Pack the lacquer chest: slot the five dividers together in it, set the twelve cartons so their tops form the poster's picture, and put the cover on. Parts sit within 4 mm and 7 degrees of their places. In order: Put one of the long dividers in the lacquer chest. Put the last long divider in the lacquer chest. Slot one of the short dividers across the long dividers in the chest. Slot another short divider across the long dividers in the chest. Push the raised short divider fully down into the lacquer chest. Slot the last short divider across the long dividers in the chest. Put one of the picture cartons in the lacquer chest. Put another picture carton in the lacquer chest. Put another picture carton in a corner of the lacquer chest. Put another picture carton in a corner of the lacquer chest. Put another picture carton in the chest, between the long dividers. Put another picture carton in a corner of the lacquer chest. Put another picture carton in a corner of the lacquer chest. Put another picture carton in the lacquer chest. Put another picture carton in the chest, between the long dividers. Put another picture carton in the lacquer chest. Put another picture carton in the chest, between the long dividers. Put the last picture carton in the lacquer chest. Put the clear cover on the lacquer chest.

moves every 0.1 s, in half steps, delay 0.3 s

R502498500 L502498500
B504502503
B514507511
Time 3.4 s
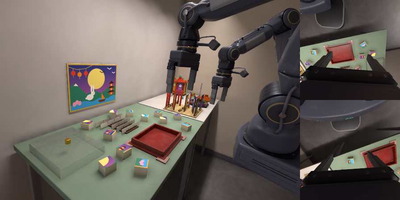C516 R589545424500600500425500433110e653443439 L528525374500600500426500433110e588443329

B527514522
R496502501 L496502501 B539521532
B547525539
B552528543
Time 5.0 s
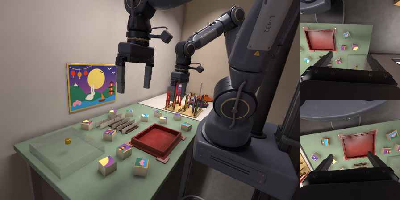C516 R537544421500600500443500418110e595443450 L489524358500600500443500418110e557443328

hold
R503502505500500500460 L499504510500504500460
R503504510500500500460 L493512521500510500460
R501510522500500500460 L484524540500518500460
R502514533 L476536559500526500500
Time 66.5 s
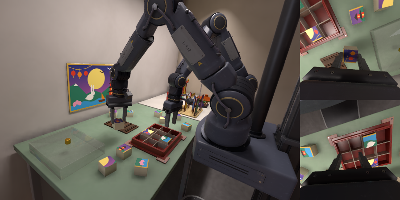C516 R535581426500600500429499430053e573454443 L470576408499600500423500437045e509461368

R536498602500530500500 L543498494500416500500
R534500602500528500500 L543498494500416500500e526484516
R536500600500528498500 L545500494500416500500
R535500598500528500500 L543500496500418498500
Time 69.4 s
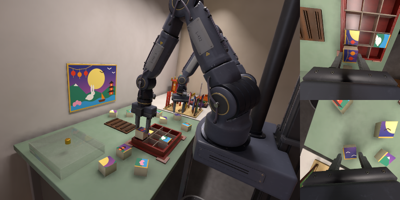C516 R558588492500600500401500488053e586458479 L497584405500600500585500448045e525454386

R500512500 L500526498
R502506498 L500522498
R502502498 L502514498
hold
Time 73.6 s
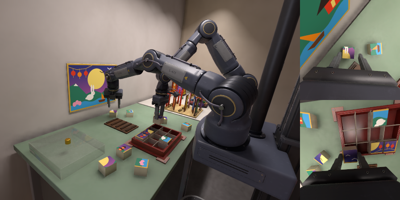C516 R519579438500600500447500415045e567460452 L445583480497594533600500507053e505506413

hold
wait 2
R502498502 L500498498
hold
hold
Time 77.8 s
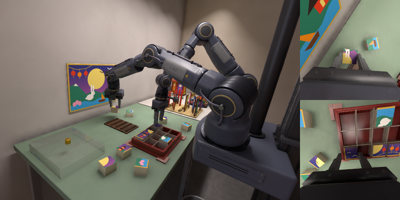C516 R521583438500600500447500415053e567461454 L452578473504594534599501485045e506489406

R585500528497510494500 L585498415498574498500
R587500528495512493500 L585498415498574498500
R587504528495512493500 L585498415500574498500
R587506528495512493500 L582500417500572500500
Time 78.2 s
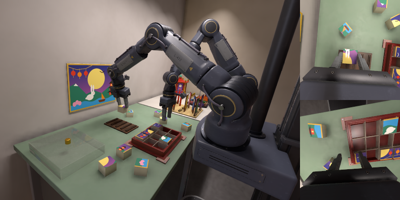C516 R533581443504600497442500418053e573457457 L467574459518594529583501445045e507478398

R587508526495510493500 L583500415498574500500
R573508524497510495500 L582500419498572500500
R560508520497508495500 L582502419498572500500
R542506514 L584504417498574500500
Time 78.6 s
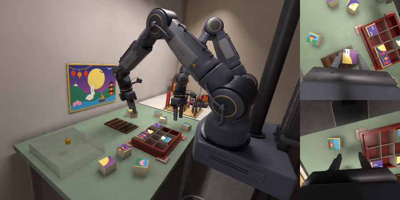C516 R553582449508599492435500424053e582453464 L486574439531594514538501408045e509467387

R527504508498502498500 L580508418498572498500
R514502502500502498500 L578512420498568498500
R504500501 L571514429498560500500
L552510449500544500500
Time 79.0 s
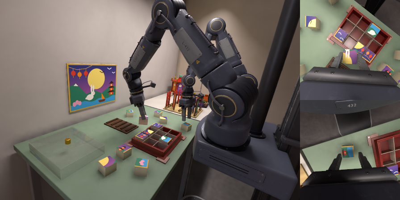C516 R564583453510599490431500427053e586453468 L503575422533594496487500401045e513460381

L533506468500528500500
L514502486
L507500495500504500500
R502498498 L502498498
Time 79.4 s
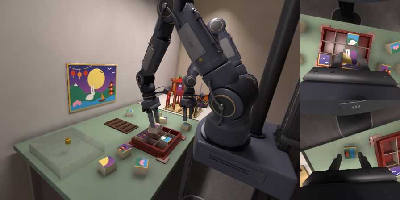C516 R565584453511599490431500428053e585453468 L515577409530594483451500413045e516457379

hold
hold
hold
L500500500
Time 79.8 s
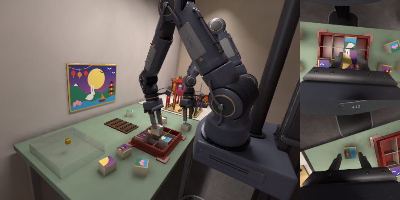C516 R565583453511599490431500428053e586452468 L516578408529594482448500415045e516457379

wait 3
R502508500 L502512500e489512505
R502516500 L502524500
R500520500 L500528500
R500520498 L500520500
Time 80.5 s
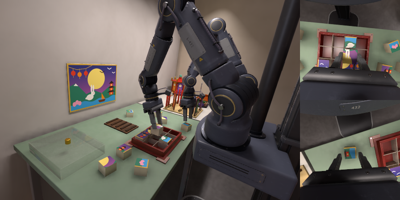C516 R565584453511599490431500428053e585453468 L516578408529594482448500415045e516458379

R502522498 L500518498
R502520498 L500516498
R502518500 L502522500
R502516500 L502524500
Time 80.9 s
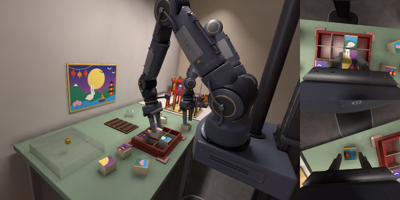C516 R565588453511599490431500428053e580456468 L516583408529594482448500415045e513461382

R500512500 L502524498
R500508498 L502522498
L502514500
hold
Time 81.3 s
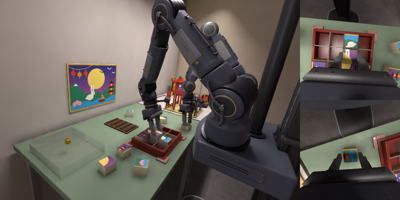C516 R565592453511599490431500428053e576458468 L516588408529594482448500415045e511464384

hold
R502498500500500502497 L500500500500500500508
hold
hold
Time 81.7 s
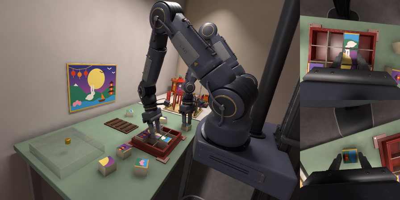C516 R565593453511599490431500428053e576459468 L516590408529594482448500415045e510465385

R500500498
hold
R502500498500500500497
hold
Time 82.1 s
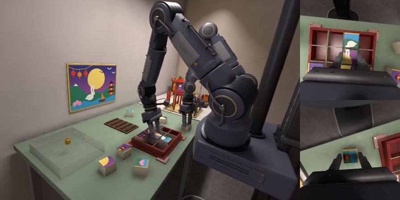C516 R565593453510599490431500428050e576459468 L516590408529594482448500415052e510466385

R502498500500500500497
hold
hold
R500498498500500500497
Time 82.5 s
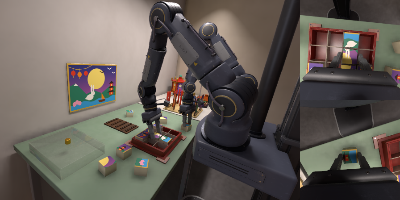C516 R565593453510599490431500428046e576459468 L516590408529594482448500415053e510465385

R502492498 L502492500
R500480498500498500500 L502484498
R497462494500490500500 L503470496500502502500
R492446487500478500500 L499460492500504502500
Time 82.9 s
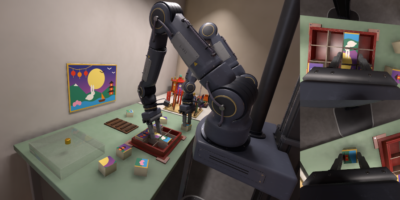C516 R565592453511599489431500428045e577458468 L516590408529594482448500415053e510465385

R483438475500460500500 L495460481502512502500
R474442466500444500500 L491468464502524502500
R467458459500430500500 L486480443503536505500
R464474457500422500500 L480490427505546507500
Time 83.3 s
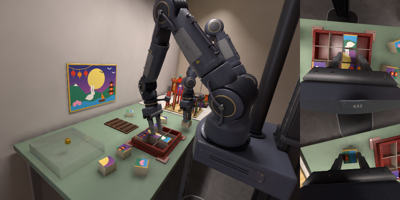C516 R563582450512599491443500418045e585452466 L515583407527594481445500417053e514460381

R464488455500418500500 L475498416507554507500
R464496455500422500500 L474500414507556505500
R464500455500422500500 L474502412507558505500
R464502455500422500500 L474504412509558505500
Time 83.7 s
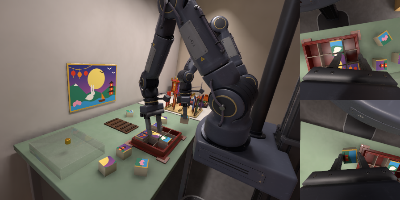C516 R555576442515599499494500400045e584452463 L511581393517596478421500438053e516455372

R466504457500422500500 L476506412510558503500
R466506455500420502500e460524484 L476508412510556503500
R469506459500428502500 L480508425508548503500
R472508466500438502500 L483508437508542501500
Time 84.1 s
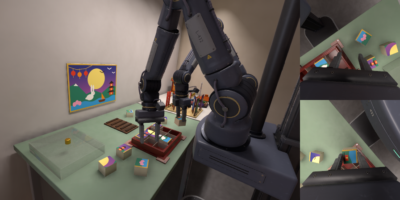C516 R547576432514599507549500413045e575456458 L505582374505598480403500476053e518452359

R481506477500456500500 L488504458504530501500
R488504484500472500500 L494502473502518500500
L500500488500508500500
hold
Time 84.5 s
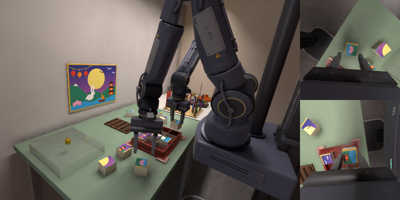C516 R541578425509599512582500443045e569460456 L501583361499599485400500506053e519452350

R502498500500500502500 L502498500500500502500
hold
R504498501500500500500
R504502501 L502500500
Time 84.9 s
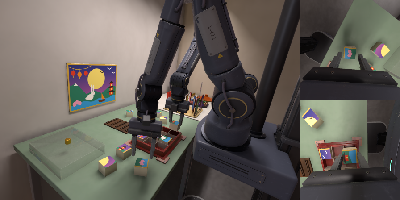C516 R540578424508599513585500447045e568460455 L500584359499599485400500510053e519452349

R502512502 L502506500
R502524502 L502514500
R502526502 L504518501
R504522501 L504520503
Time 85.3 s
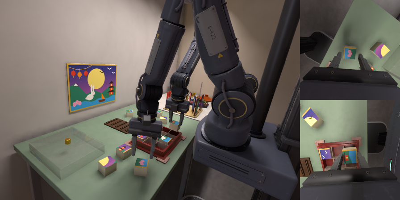C516 R541579424508599513585500448045e568461455 L500584359498599485400499509053e518452350

R504516501 L504520501
R504516501 L502520500
R502520500 L502518500
R502524500 L502514500
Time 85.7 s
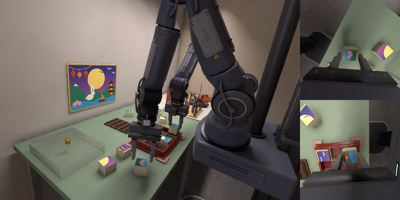C516 R541584425508599513585500448045e565463454 L500589359498599485400499510053e514455354

R502526500 L502510500
R502522500 L502506500
R502512498
hold
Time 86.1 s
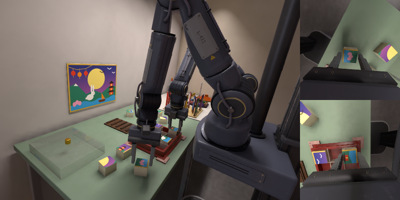C516 R541589425508599513585500448045e561466452 L500592359498599485400500510053e511457357

R502500500
hold
R502500502500500500508 L502500500500500500497
hold
hold
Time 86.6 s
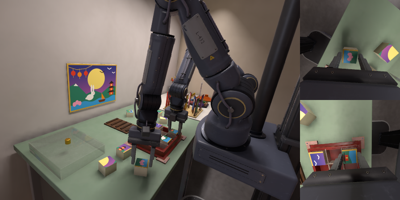C516 R541591424508599513585500448045e560467451 L500592359498599485400499509053e511457358

hold
L502498500500500500497
hold
L502498500500500500497
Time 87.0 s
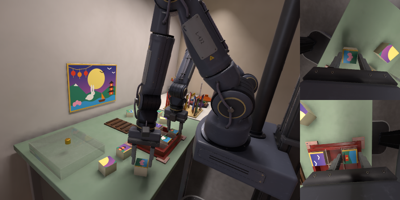C516 R541591425508599513585500448053e560467451 L500593359498599485400500509050e511458358

hold
R502498500
R502490500 L504492501500500500497
R502480500 L504486503
R501466504500502500500 L505476505500502500500
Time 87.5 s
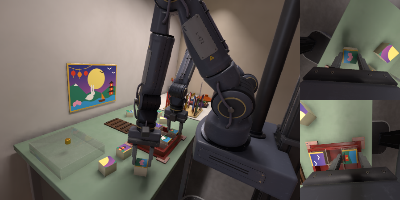C516 R541591425508599513585500448053e560467451 L500593359498599485400500509046e510458357

R501458510498506502500 L509466509500504500500
R496460528498516502500 L515454520500510500500
R493472550496528501500 L522448533500514500500
R486486571495542503500 L530450549500520500500
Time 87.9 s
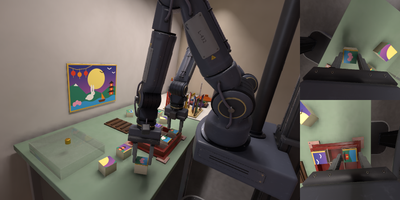C516 R540586425508599513585500447053e565463454 L501589360498599485401500510045e515454353

R482494586495552505500 L534458557500524500500
R480500598495558507500 L541470566500528500500
R480502598495558509500 L541482566500526500500
R480506598497558508500 L543492567500526500500
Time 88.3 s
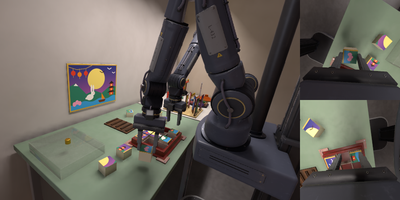C516 R538581436508599508570500428053e571461464 L505579368497599486402500522045e524449350

R480508598497558508500 L541500564500526500500
R482510588499552508500 L535508555500524500500
R483508576499546508500 L528510544500520500500
R489506553499532506500 L520508531502514500500
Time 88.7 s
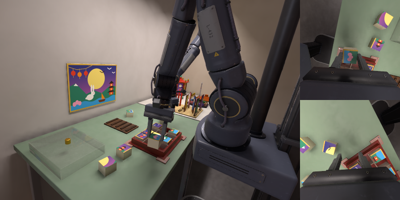C516 R534582457505600502534500406053e576462474 L514576381494599486408500540045e525448357

R493504533499520504500 L514504518502508500500
R498500514 L507502507
R502498502502502500500
hold
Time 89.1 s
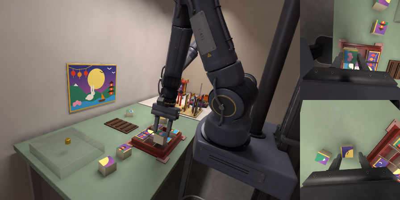C516 R531584471500600499506499400053e578463479 L519578390492599487414499552045e523449365

hold
hold
hold
R500506500 L502512500
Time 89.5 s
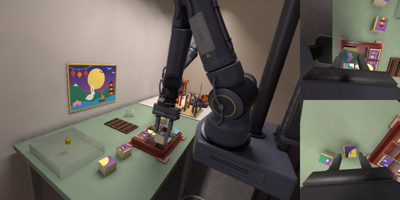C516 R530584472500600500504500400053e578463478 L519578390492599487415499552045e523449365

R500514500 L502524500
R502522500 L502526500
R502522498 L502520498
R502522498 L502518498
R500520498 L502518498
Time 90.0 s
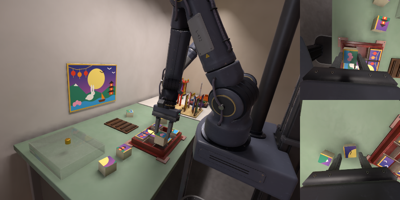C516 R530586472500600500504500400053e576465479 L519581391492599487415500552045e521451370

R502518500 L500520500
R502514500 L500524500
R502512498 L502524500
R500508498 L502522498
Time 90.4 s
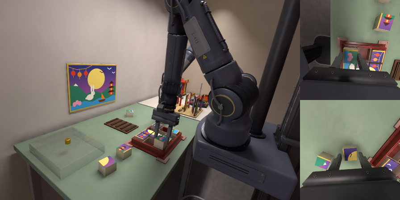C516 R530591472500600500504500400053e573467479 L519586390492599487415500552045e519454375

L502514498
hold
hold
R502498498500500500497 L502500498500500500508
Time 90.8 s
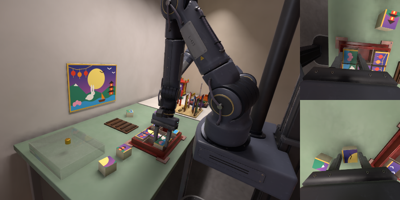C516 R530593472500600500504500400053e572468479 L519590391492599487415500552045e518456380

hold
hold
hold
hold
R502498500500500500497
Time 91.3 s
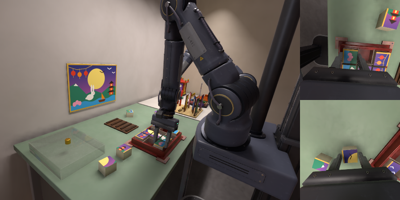C516 R530593472500600500504500400053e572468479 L519591390492599487415500552051e518457381

hold
R502500500500500502497
hold
hold
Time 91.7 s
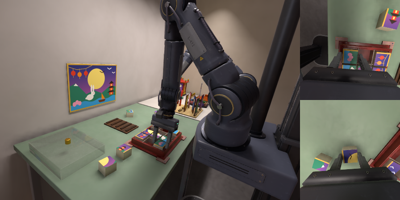C516 R530593472500600500504500400047e572468479 L519591390492599487415500552053e518457381

R502498498500500498497 L502498500
R502490498 L502490500
R499478496500498500500 L500480498
R494456485500492502500 L496466497
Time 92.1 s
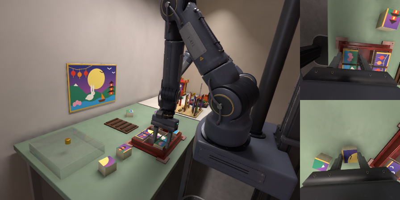C516 R531593472500600500504500400045e572468479 L519591390492599487415500552053e518457381

R489440466500482500500 L489458494
R478434440500466500500 L471462490502502498500
R470442423500452500500 L452476485505504497500
R463458406500442500500e485500478 L426488480509506495500
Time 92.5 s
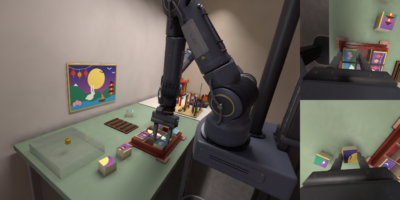C516 R529585469500600500510500401045e576464477 L518585390492599487415499552053e520453372

R461476402500438500500 L413498474509508493500
R460494397500436500500 L405504473509508493500
R462502400500438500500 L405506473509508495500
R465510404500442500500 L411508473509508495500
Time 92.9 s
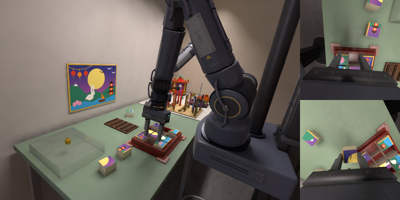C516 R521576451500600500548500412045e574463472 L504582386495600492417500555053e517453357

R469512417500450500500 L424508477508508497500
R478510440500464500500 L448506485506506499500
R487506462498476502500 L467502491502504498500
R496502485498490502500 L488500498
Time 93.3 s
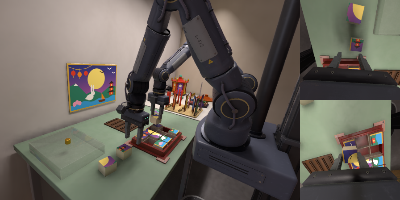C516 R513578432501600501579500439045e563469465 L485583381499600499420500560053e510459348

L498498500
hold
hold
R502512500 L502506500
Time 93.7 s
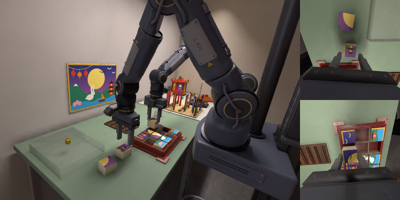C516 R511579427500600500585500448045e561471463 L481584380500600500421500561053e508460346

R504524503 L502514500
R504526503 L502520500
R504520503 L502520500
R502516500 L502520500
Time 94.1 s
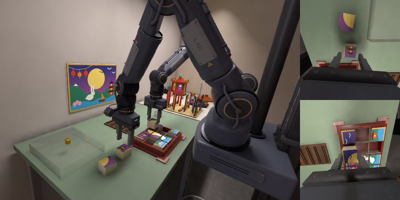C516 R511581426500600500585500448045e560472462 L481586380500600500421500561053e507461346

R502518500 L502520500
R502522500 L502518500
R502524500 L504514501
R502524500 L502510500
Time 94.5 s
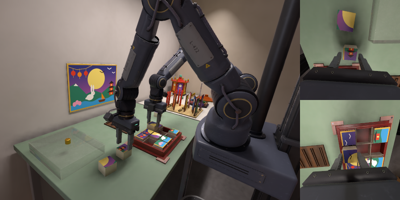C516 R511586427500600500585500448045e558474462 L480590380500600500421500561053e504464348

R504522501 L502506500
R504512501 L502502500
hold
R502500500
